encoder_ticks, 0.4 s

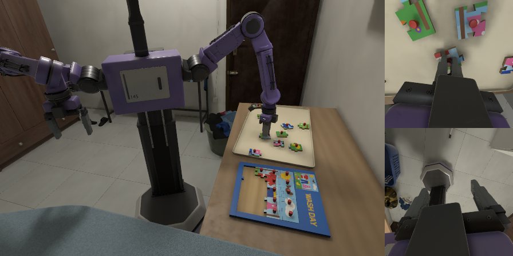R joints 155 63 42 127 85 104 -161, 381 -248 295, 0 0 -100, 0 -100 0, 94. L joints 160 45 -65 118 14 -16 -36, 168 576 32, 1 0 -100, 68 -73 0, 11. Torso joints 752. Base. Camera 1068 89 649, -86 9 -50, 15 99 -7
3814,2762,2523,3498,3021,3226,220,94,3865,2555,1306,3395,2213,1869,1639,11,752,0,0,2048

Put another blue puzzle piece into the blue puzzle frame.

3811,2759,2524,3496,3022,3224,220,94,3817,2415,1412,3448,2251,1815,1736,0,752,0,0,2048
